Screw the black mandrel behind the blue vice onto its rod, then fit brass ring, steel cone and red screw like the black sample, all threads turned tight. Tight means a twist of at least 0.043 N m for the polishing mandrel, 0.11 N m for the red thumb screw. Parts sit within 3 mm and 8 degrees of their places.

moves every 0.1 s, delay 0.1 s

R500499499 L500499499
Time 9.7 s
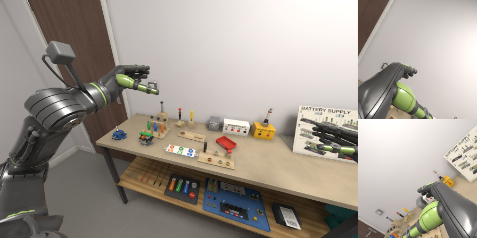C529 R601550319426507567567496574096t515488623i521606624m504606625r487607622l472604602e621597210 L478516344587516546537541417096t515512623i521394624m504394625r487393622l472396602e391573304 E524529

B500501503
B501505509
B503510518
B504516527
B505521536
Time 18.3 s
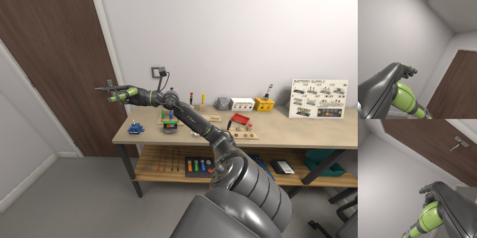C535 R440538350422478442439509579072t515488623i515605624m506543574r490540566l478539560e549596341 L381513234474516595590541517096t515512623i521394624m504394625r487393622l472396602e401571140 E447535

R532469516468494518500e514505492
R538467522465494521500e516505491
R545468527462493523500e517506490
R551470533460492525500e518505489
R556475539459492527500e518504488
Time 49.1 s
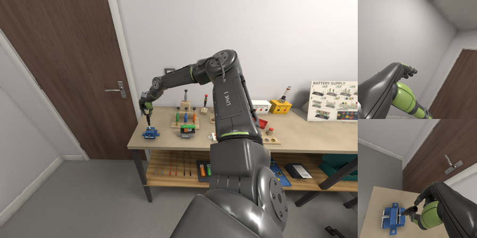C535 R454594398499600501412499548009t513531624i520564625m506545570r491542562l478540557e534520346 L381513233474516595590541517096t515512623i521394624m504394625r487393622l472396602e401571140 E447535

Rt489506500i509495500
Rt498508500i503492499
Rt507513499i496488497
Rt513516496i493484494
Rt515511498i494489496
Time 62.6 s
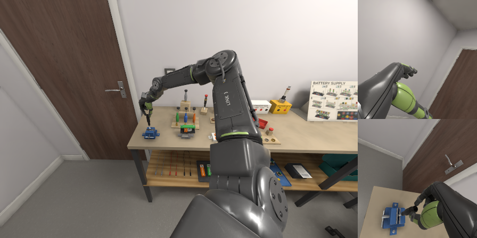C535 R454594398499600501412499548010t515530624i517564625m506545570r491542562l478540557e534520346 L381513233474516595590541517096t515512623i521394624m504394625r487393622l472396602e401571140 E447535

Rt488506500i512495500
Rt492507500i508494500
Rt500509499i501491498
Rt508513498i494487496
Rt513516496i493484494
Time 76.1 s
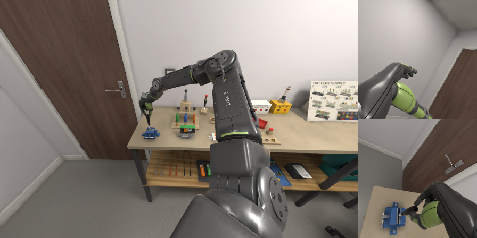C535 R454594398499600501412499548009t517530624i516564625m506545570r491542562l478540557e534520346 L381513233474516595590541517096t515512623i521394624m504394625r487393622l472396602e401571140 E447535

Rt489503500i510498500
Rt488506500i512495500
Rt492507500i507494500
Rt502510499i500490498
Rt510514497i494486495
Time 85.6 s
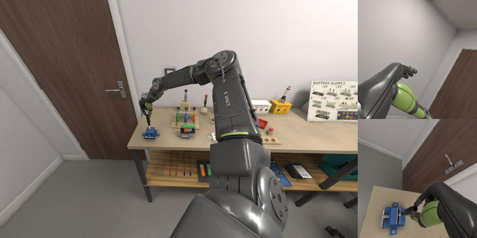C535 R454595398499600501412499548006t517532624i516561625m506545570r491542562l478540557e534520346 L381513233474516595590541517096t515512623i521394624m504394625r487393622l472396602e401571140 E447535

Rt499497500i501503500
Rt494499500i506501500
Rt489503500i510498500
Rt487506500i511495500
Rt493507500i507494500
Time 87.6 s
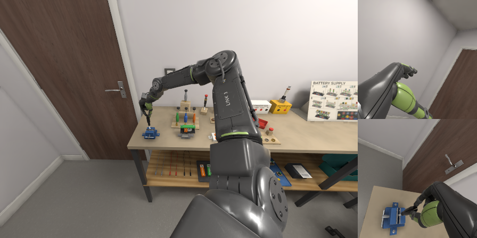C535 R454595398499600501412499548007t516532624i515562625m506545570r491542562l478540557e534520346 L381513233474516595590541517096t515512623i521394624m504394625r487393622l472396602e401571140 E447535

Rt497498500i504503500
Rt491501500i509499500
Rt488505500i512496500
Rt489506500i509494500
Rt498508499i503492499
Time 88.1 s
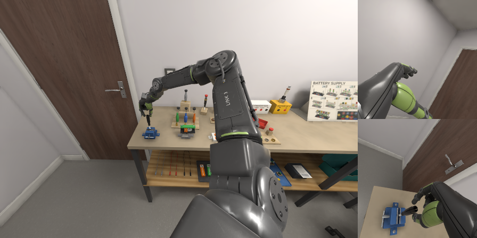C535 R454595398499600501412499548004t504534625i528561625m506545570r491542562l478540557e534520346 L381513233474516595590541517096t515512623i521394624m504394625r487393622l472396602e401571140 E447535

Rt507513498i496487497
Rt513516496i493484494
Rt515511498i494488495
hold
Rt514512497
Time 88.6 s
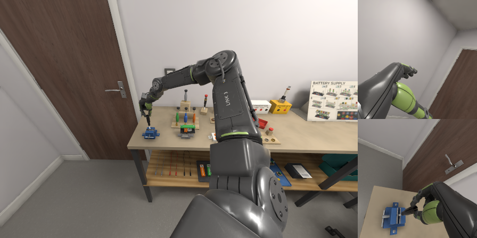C535 R454595398499600501412499548000t508537625i525555625m506545570r491542562l478540557e534520347 L381513233474516595590541517096t515512623i521394624m504394625r487393622l472396602e401571140 E447535

Rt513514495i495488494
Rt512516494i495487493
Rt512517493i496485493
Rt510519492i498484493
Ri498483493
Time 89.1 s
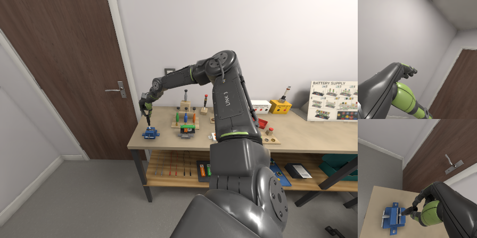C535 R454595399500600501412499548003t515534625i520558625m506545570r491542562l478540557e534520346 L381513234474516595590541517096t515512623i521394624m504394625r487393622l472396602e401571140 E447535

R501499499t507520492i499483493
Rt501501499i498501500
Rt498497499i499504500
Rt498496500i499505500
Rt497497500i502503500
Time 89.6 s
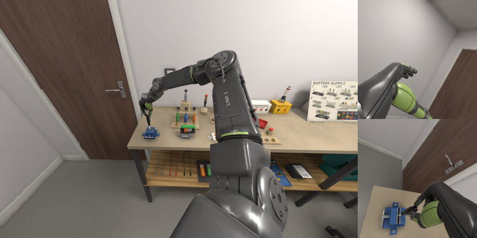C535 R454595399499600501412499548008t517531624i515563625m506545570r491542562l478540557e534521346 L381513233474516595590541517096t515512623i521394624m504394625r487393622l472396602e401571140 E447535

Rt492499500i507501500
Rt488503500i511497500
Rt488506500i511495500
Rt494508499i505493499
Rt504511499i499490498
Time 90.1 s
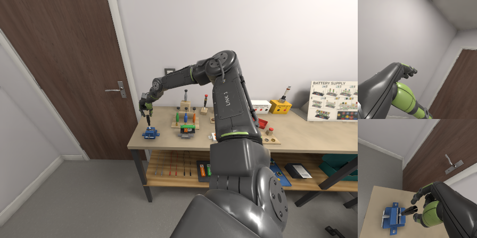C535 R454595399499600501412499548002t503535624i528559625m506545570r491542562l478540557e534521346 L381513233474516595590541517096t515512623i521394624m504394625r487393622l472396602e401571140 E447535

Rt511515497i493485495
Rt513516496i493484494
Rt515510498i495489496
Rt515511497i496489495
Rt514512496i496488494
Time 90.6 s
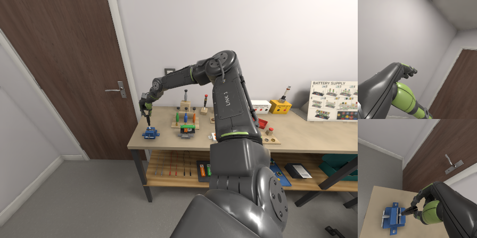C535 R454595399499600501412499548000t508537625i524556625m506545570r491542562l478540557e534521347 L381513233474516595590541517096t515512623i521394624m504394625r487393622l472396602e401571140 E447535

Rt513515494i496486493
Rt512516494i496485493
Rt511518493
Ri498483493
hold
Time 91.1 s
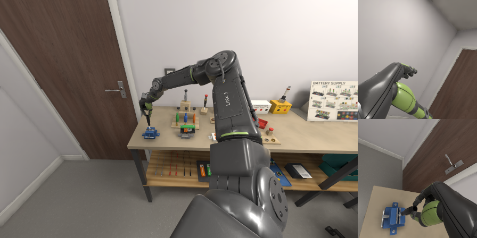C535 R454595399499600501412499548003t514534625i518559625m506545570r491542562l478540557e534521346 L381513233474516595590541517096t515512623i521394624m504394625r487393622l472396602e401571140 E447535

Rt507520492
Rt501499499i499502500
Rt501496499i499505499
Rt500496500i500504500
R500499499t495498500i504502500
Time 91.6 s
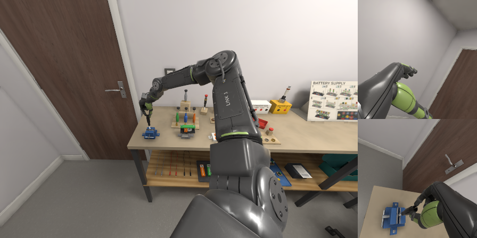C535 R454595398499600501412499548009t517531624i516563625m506545570r491542562l478540557e534521346 L381513233474516595590541517096t515512623i521394624m504394625r487393622l472396602e401571140 E447535

Rt489502500i509499500
Rt487505500i511495500
Rt491507500i508494500
Rt500509499i502492499
Rt509514498i495487496
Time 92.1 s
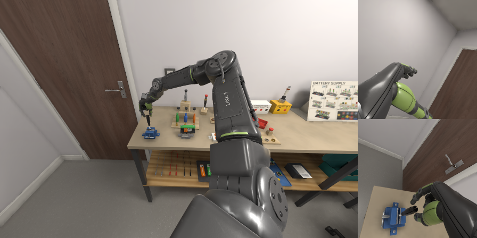C535 R454595399499600501412499548000t503537624i528557625m506545570r491542562l478540557e534521347 L381513233474516595590541517096t515512623i521394624m504394625r487393622l472396602e401571140 E447535

Rt513516496i493484494
Rt515511498i495489496
hold
Rt515512497i496488495
Rt513514495i495487494
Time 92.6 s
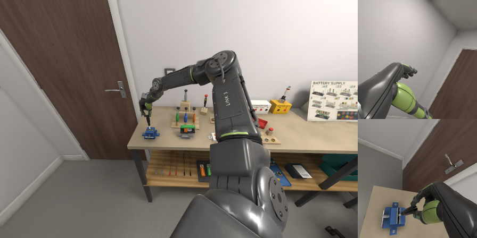C535 R454595399499600501412499548000t508537625i525556625m506545570r491542562l478540557e534521346 L381513233474516595590541517096t515512623i521394624m504394625r487393622l472396602e401571140 E447535

Rt513515494i495486493
Rt513517493
Ri498484493
Rt510520492
hold
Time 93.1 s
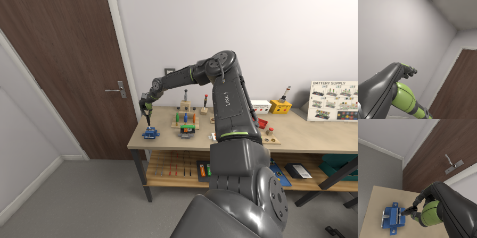C535 R454595399499600501412499548003t514534625i518559625m506545570r491542562l478540557e534521346 L381513233474516595590541517096t515512623i521394624m504394625r487393622l472396602e401571140 E447535

Rt503500499i497502500
Rt502497500i497505500
Rt502496499
Rt498498500i502503500
Rt492500500i508500500
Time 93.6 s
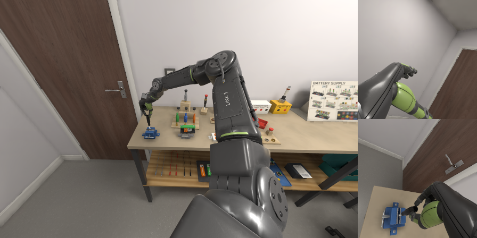C535 R454595398499600501412499548009t516530624i516563625m506545570r491542562l478540557e534521347 L381513233474516595590541517096t515512623i521394624m504394625r487393622l472396602e401571140 E447535

Rt488504500i511497500
Rt489506500i511494500
Rt496508499i504493499
Rt505512499i497489497
R501499499t512516497i493484494
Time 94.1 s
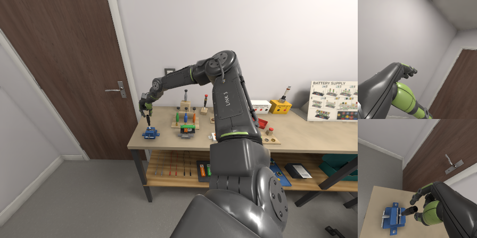C535 R454595399499600501412499548000t504538624i527555624m506545570r491542562l478540557e534521347 L381513233474516595590541517096t515512623i521394624m504394625r487393622l472396602e401571140 E447535

Rt515511498i494488496
hold
Rt514511497i495488495
Rt513514495
Rt513515494i496486493
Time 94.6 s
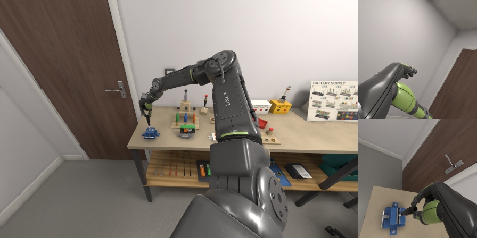C535 R454595399499600501412499548000t509536625i523557625m506545570r491542562l478540557e534521347 L381513233474516595590541517096t515512623i521394624m504394625r487393622l472396602e401571140 E447535

Rt513517494
Rt512518493i497485493
Rt512519493
hold
Rt506500500i498501500
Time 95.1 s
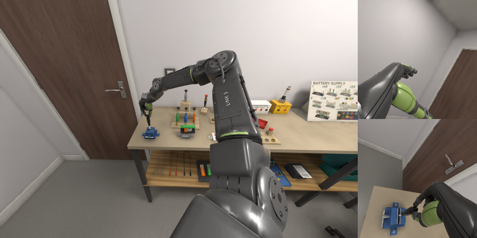C535 R454595398499600501412499548003t511534624i517559625m506545570r491542562l478540557e534521347 L381513233474516595590541517096t515512623i521394624m504394625r487393622l472396602e401571140 E447535

Rt506498500i498504500
Rt505496500i498505500
Rt502497499i501504499
Rt495499500i506501500
Rt489502500i510498500
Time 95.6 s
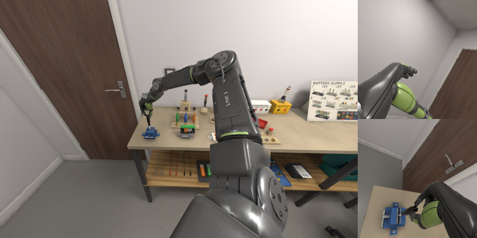C535 R454595398499600501412499548010t515530624i518564625m506545570r491542562l478540557e534521347 L381513233474516595590541517096t515512623i521394624m504394625r487393622l472396602e401571140 E447535

Rt487506500i511495500
Rt493507499i507494499
Rt502510499i500491499
Rt510514498i494486496
Rt513516496i493484494
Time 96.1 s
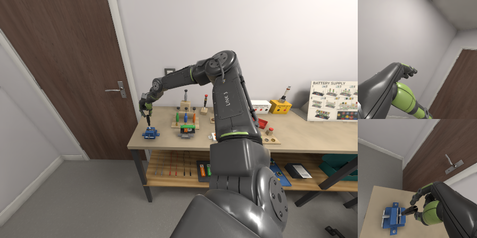C535 R454595399499600501412499548000t505538624i526555624m506545570r491542562l478540557e534521347 L381513233474516595590541517096t515512623i521394624m504394625r487393622l472396602e401571140 E447535

Rt515511498i495489496
Rt514511497i495489495
Rt514512496i495488494
Rt513514495
Rt514515494i496486494
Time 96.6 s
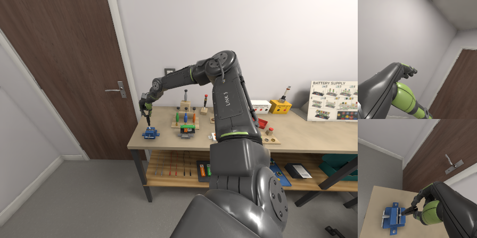C535 R454595398499600501412499548000t507537624i523556624m506545570r491542562l478540557e534521347 L381513234474516595590541517096t515512623i521394624m504394625r487393622l472396602e401571140 E447535

Rt514516494i496486494
Rt514517493
Rt514518493i499484493
Rt514519493
Rt510515495i500487495
Rt509505498i498498498
Rt510496500i497506500
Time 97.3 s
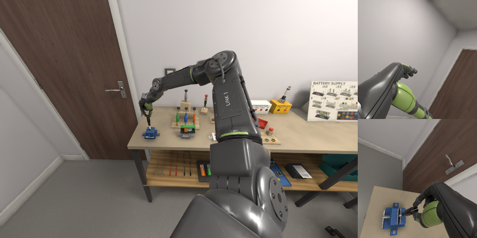C535 R454595398499600501412499548002t507535623i518558625m506545570r491542562l478540557e534521347 L381513233474516595590541517096t515512623i521394624m504394625r487393622l472396602e402571140 E447535

Rt510495501i498507500
hold
Rt501498500i500502500
Ri501501500
Ri499500500
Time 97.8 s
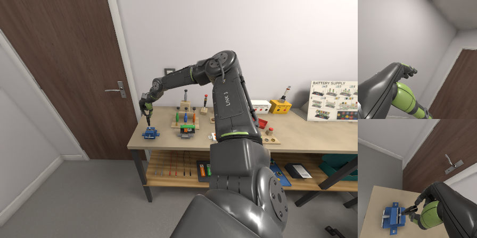C535 R454595398499600501412499548010t517530624i516564625m506545570r491542562l478540557e534521347 L381513233474516595590541517096t515512623i521394624m504394625r487393622l472396602e401571140 E447535

Ri499500500m500500501r500500501
Rt498500501i499500501m500500502r500498503l500500501
Rr500498504l500500502
Rm500500502r499500501
Rt500494501i500507501l501499502
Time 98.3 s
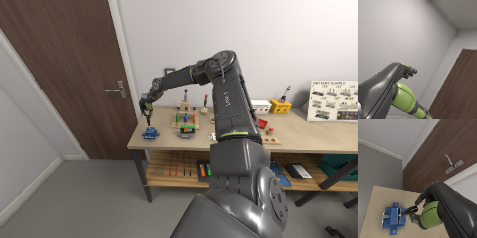C535 R454595398499600501412499548011t515529625i515565626m507545572r490540565l478540558e534521347 L381513233474516595590541517096t515512623i521394624m504394625r487393622l472396602e401571140 E447535

Rt500480502i499520502l500499501
Rt500467500i499533499m500499501r500500501
Rt500467498i500532497l500499500
Rt500478496m500499502
Rt500489497i501508498r500499501
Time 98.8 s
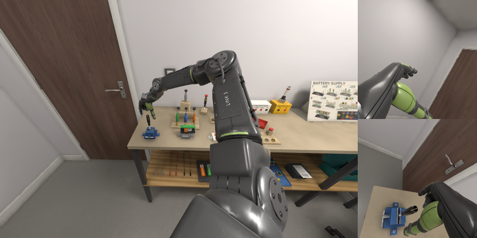C535 R454595398499600501412499548068t515491624i514604624m507544573r490541565l478539559e534521347 L381513233474516595590541517096t515512623i521394624m504394625r487393622l472396602e401571140 E447535

hold
hold
hold
hold
hold
R501490499t500506502i500494502
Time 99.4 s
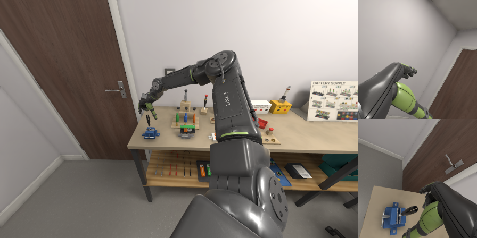C535 R454595398499600501412499548072t515488623i515605624m507544574r490540566l478539559e534521347 L381513233474516595590541517096t515512623i521394624m504394625r487393622l472396602e401571140 E447535

R502480499501499501500t500516501i500483498
R505472499504496504500t500516499i500484498
R509468498506493506500t500511497i500489493
R514466497508490508500t501508492i501488484
R519466497509489510500t501511485i501489486
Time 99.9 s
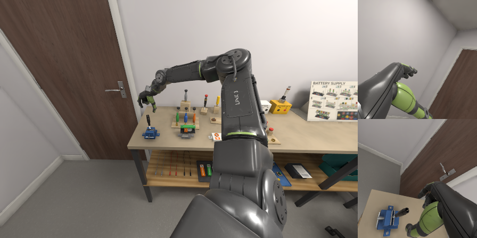C535 R457580398491599509409488539041t515507621i515582617m507544574r490540566l478539559e546520345 L381513233474516595590541517096t515512623i521394624m504394625r487393622l472396602e402571140 E447535

R526469498510489511500t501509486i501490491
R531472498510489510500t501511490e547529494
R536476497509489509500t501509497i501495500e545541493
R539478496509488509500t500502499i501496499m500500499e540562495
R540483496509489509500t500502500i500498500m499500500
